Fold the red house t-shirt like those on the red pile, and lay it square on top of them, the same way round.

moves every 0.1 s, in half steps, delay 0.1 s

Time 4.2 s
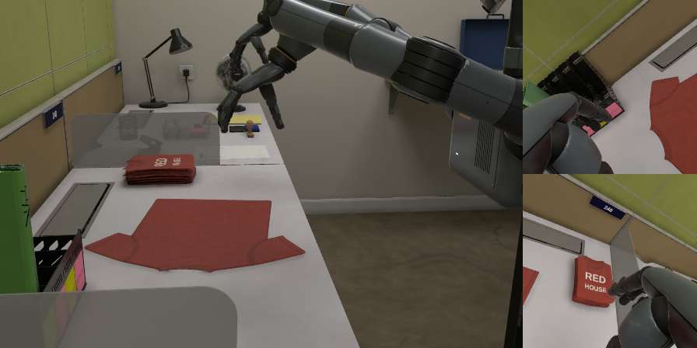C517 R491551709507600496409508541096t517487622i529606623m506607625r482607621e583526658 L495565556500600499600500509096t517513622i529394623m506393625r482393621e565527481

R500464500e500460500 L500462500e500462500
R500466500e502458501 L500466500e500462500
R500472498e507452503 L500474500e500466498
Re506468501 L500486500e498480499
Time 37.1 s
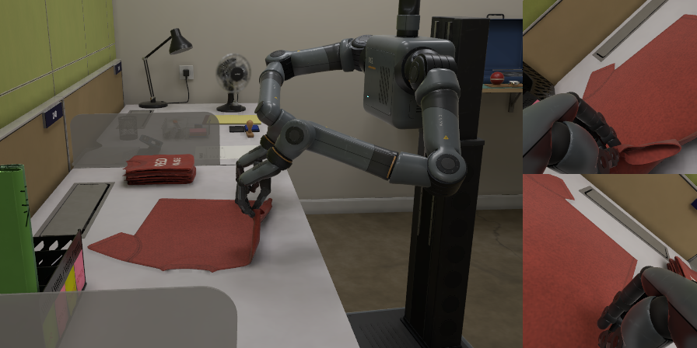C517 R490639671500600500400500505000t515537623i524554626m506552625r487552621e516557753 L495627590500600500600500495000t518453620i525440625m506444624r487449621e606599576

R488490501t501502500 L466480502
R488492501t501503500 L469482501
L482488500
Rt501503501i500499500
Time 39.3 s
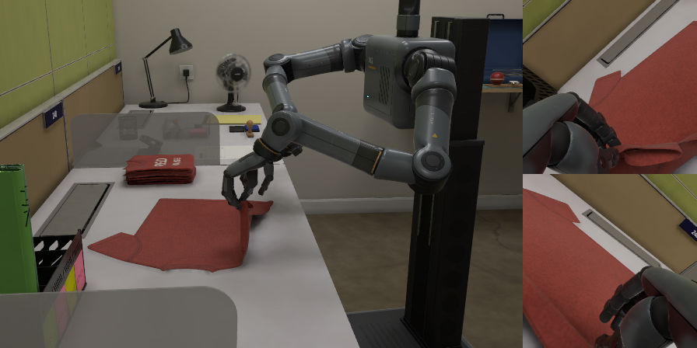C517 R496636657486599500401486505014t517532624i525562625m506562624r486562621e514559739 L488622591500600500600500495000t518453620i525440625m506444624r487449621e597598576

R520496471500500508500t500493500i501506500m500507500r499507500e502502456
R519498469500500510500t500499500i500501500m500501500r500501500e500488449
R512506464t500494500i501506500m500506500r499506500e503484442
R504514458t500499500i500501500m500501500r500501500e505486443
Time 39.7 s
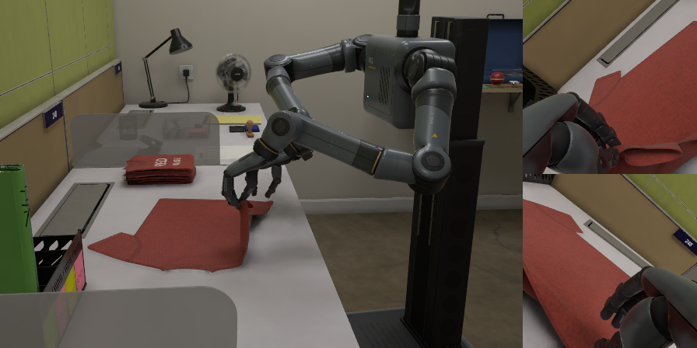C517 R500636650479598501402479505023t517527624i525566625m506566624r486567621e514558730 L488622591500600500600500495000t518453620i525440625m506444624r487449621e597598576

R498518455t500493500i501506500m500506500r499506500e510502446
R498520455t500499500i500501500m500501500r500501500
R498520455500500500500t500494500i501506500m500506500r499506500
R498520457t500490500i501509500m500509500r499509500
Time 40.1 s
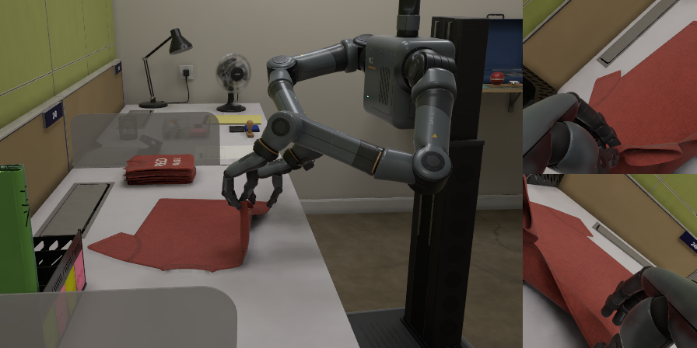C517 R500640640479598501402479505031t517523624i526570625m506571624r485571621e516558718 L488622591500600500600500495000t518453620i525440625m506444624r487449621e597598576

R496522468i501509500
R491524481m500506500
R489524488
R487524491
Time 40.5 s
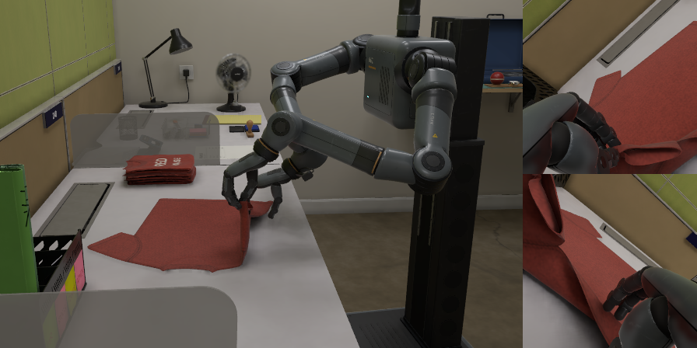C517 R498645634479598501402479505049t517514624i527579625m506580624r484580621e519562712 L488622591500600500600500495000t518453620i525440625m506444624r487449621e597598576

R483516496
R478504501
R474500504
R473500506
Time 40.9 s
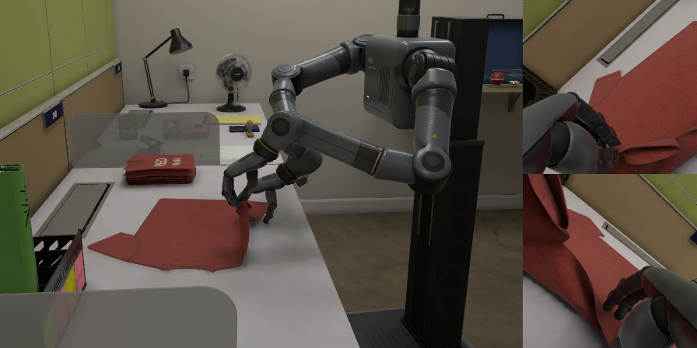C517 R494648633479598501402479505050t517513624i527580625m506580624r484580621e520564710 L488622591500600500600500495000t518453620i525440625m506444624r487449621e597598576

R475500506
R475498506
R483498514
R493496524
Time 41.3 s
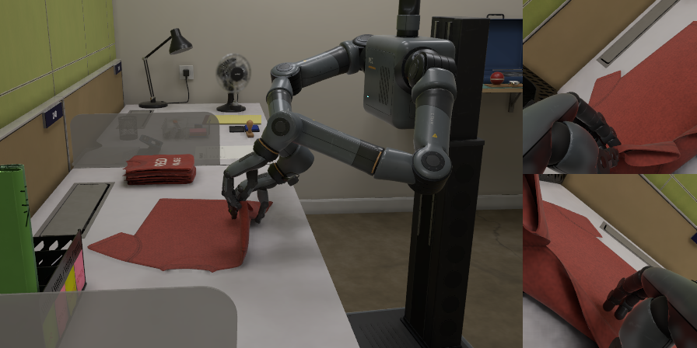C517 R489648635479598501402479505050t517513624i527580625m506580624r484580621e519563712 L488622591500600500600500495000t518453620i525440625m506444624r487449621e597598576

R499496531e489474513 L500500502
R500496533
R502498533
R502498533
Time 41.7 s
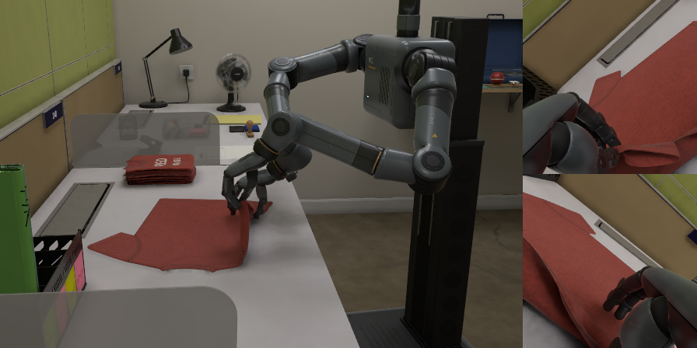C517 R488647642479598501402479505050t517513624i527580625m506580624r484580621e517559716 L488622591500600500600500495000t518453620i525440625m506444624r487449621e597598576

R501496531
R501496531
R501498531
R499498531
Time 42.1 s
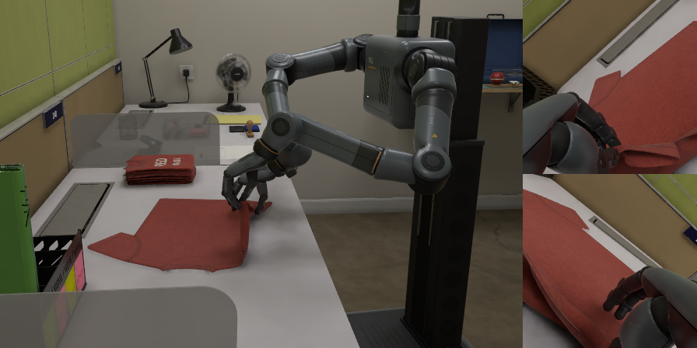C517 R488646648479598501402479505050t517513624i527580625m506580624r484580621e515557721 L488622591500600500600500495000t518453620i525440625m506444624r487449621e597598576

R501496531
R502494533
R502496533
R501496531
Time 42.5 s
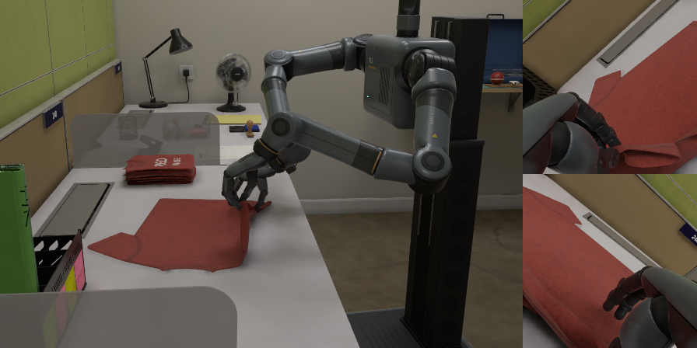C517 R489646655479598501402479505050t517513624i527580625m506580624r484580621e514554727 L488622591500600500600500495000t518453620i525440625m506444624r487449621e597598576

R501496531
R499496531
R501496520
hold
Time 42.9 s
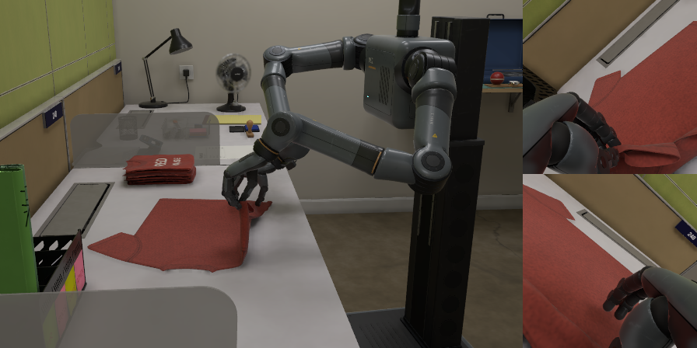C517 R489645662479598501402479505050t517513624i527580625m506580624r484580621e513552732 L488622591500600500600500495000t518453620i525440625m506444624r487449621e597598576

hold
hold
hold
hold
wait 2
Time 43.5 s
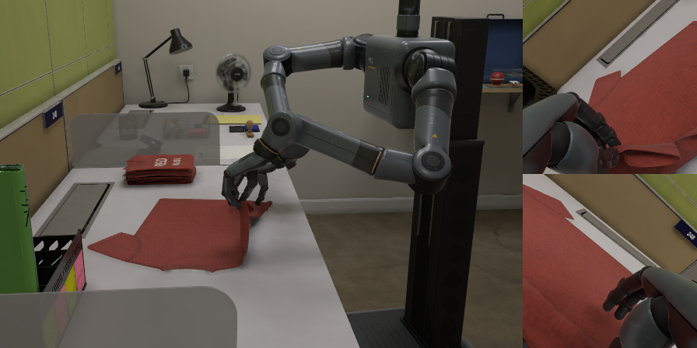C517 R489645662479598501402479505050t517513624i527580625m506580624r484580621e513552733 L488622591500600500600500495000t518453620i525440625m506444624r487449621e597598576

R514498505500500492500t500499500i500502500m500502500r500502500
R526494512498500484500t500498500i500503500r500503500
R530492515498500482500t500497500m500503500
R532494513500500484500
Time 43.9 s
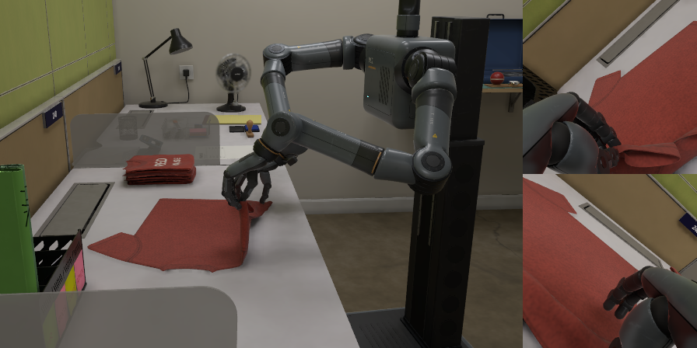C517 R493644664487599500401487505053t517512624i527582625m506582624r484582621e513550735 L488622591500600500600500495000t518453620i525440625m506444624r487449621e597598576

R527500510500500490500
R522508507
R522512507
R518512506
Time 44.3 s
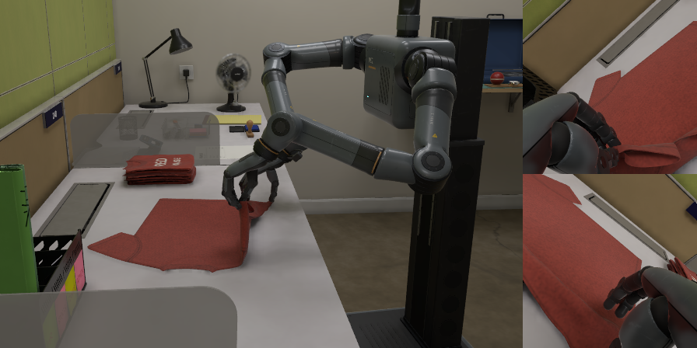C517 R499645666493600500400493505056t516510624i527582625m506583624r484583621e513550738 L488622591500600500600500495000t518453620i525440625m506444624r487449621e597598576

R511512504
R504512501
R500512500
R500512500
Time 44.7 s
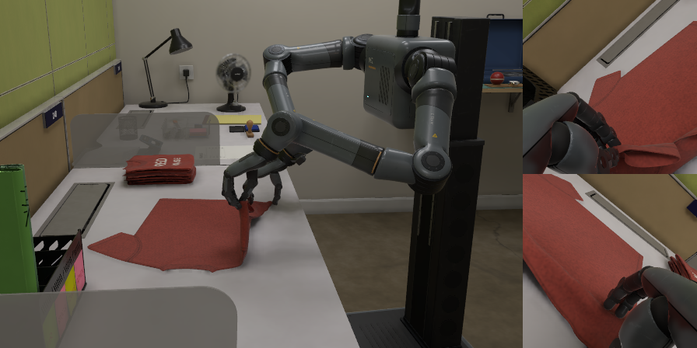C517 R501647667493600500400493505056t516510624i527582625m506583624r484583621e513551738 L488622591500600500600500495000t518453620i525440625m506444624r487449621e597598576

R500512502
R500510502
R500506500
hold
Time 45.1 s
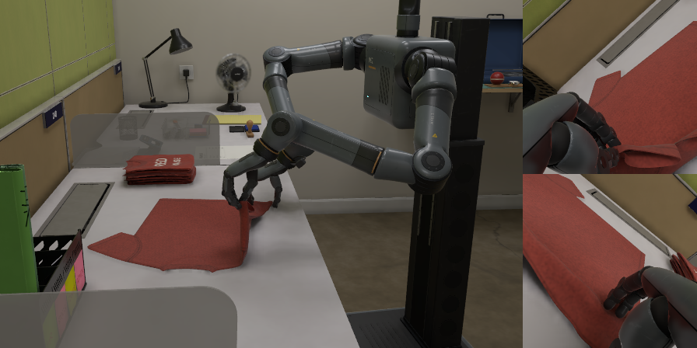C517 R501649667493600500400493505056t516510624i527582625m506583624r484583621e513553738 L488622591500600500600500495000t518453620i525440625m506444624r487449621e597598576

Rt501500500
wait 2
R498504500t501502500i500498500m500498500r500498500
R496504501t501506500i500497500r500495500
R496504501t502518498i499491499m500495499
R494504501t502524497i499488499m500494499r500496500
R494504501t503532492i499483497m500490498r500496500
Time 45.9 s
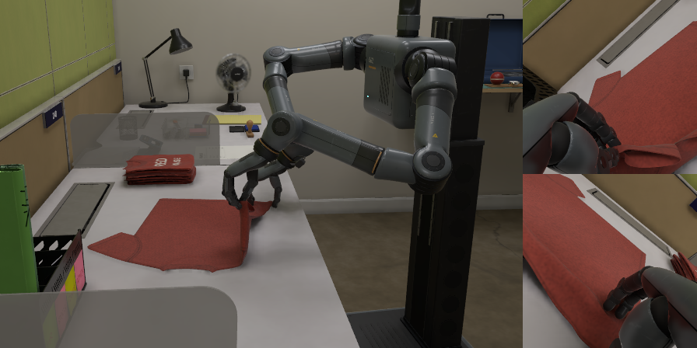C517 R501649667493600500400493505050t517514623i526579625m506581624r485579621e513553738 L488622591500600500600500495000t518453620i525440625m506444624r487449621e597598576

R496502499t503531489i498480495m500487498r501493500
R496498499t502520493i499486496m500489498r501491500
R496498501t500504500i500494499m500493500r501491500
R496498501t499494504i500498501m500497501r501492500
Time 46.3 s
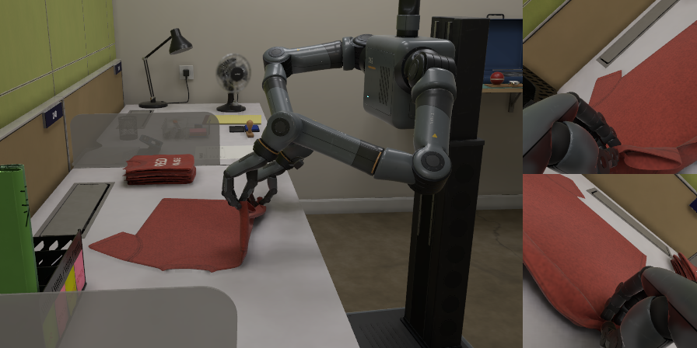C517 R499650667493600500400493505002t519546616i525561622m506568622r485572621e513553738 L488622591500600500600500495000t518453620i525440625m506444624r487449621e597598576

R496500501t499492504i500499501
R496500501t499491504i500502501m500500501r500498500
R496500501t499489504i500504502m500501501r500501500
R496500501t499487504i500506502r500502500
